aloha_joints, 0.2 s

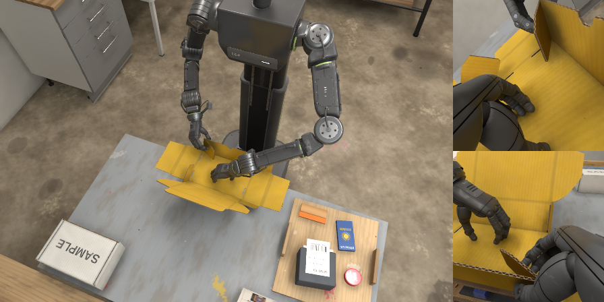R joints -23 23 -16 124 24 -43 41, 361 -94 912, 7 64 -77, 99 -11 0, 16, tips 11 24 103, 17 55 104, 3 51 105, -10 50 102, -23 51 92. L joints 58 30 -94 85 86 -37 -38, 454 17 874, 0 0 -100, -9 100 0, 42, tips 13 -11 104, 18 -63 105, 3 -68 105, -11 -68 102, -23 -70 92. Torso joints 856. Base. Camera 1042 275 2109, -49 -20 -85, -37 93 -1
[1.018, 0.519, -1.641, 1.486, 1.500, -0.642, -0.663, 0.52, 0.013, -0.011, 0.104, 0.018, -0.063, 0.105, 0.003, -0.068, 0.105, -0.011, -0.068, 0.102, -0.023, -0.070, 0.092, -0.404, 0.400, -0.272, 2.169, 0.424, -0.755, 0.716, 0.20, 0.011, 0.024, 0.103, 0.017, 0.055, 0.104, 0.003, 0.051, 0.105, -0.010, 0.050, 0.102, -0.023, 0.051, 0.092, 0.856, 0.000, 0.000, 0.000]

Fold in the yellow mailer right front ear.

[1.004, 0.512, -1.643, 1.462, 1.509, -0.637, -0.687, 0.33, 0.012, -0.017, 0.104, 0.017, -0.063, 0.105, 0.004, -0.068, 0.106, -0.011, -0.068, 0.102, -0.023, -0.070, 0.092, -0.405, 0.396, -0.274, 2.172, 0.420, -0.759, 0.718, 0.05, 0.013, 0.032, 0.102, 0.017, 0.051, 0.104, 0.004, 0.043, 0.103, -0.010, 0.048, 0.102, -0.023, 0.050, 0.092, 0.855, 0.000, 0.000, 0.000]
